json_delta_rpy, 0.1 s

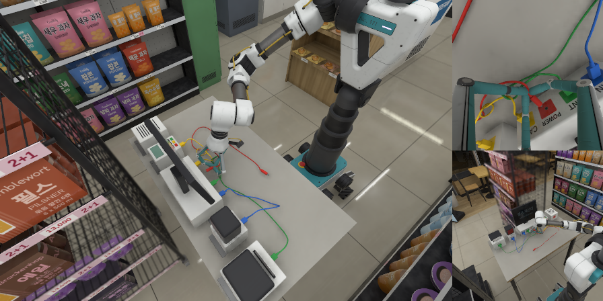R 640 -118 16, 24 0 -97, 90 37 23, 0, tips 0 -5 167, 6 6 167, -6 -1 167. Base. Camera 831 341 801, -30 -52 -80, -82 56 -6

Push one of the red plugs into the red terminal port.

{"arm": {"position": {"x": 2.2, "y": 0.8, "z": -0.5}, "rotation": {"roll": 0.0, "pitch": 0.4, "yaw": -0.3}}}
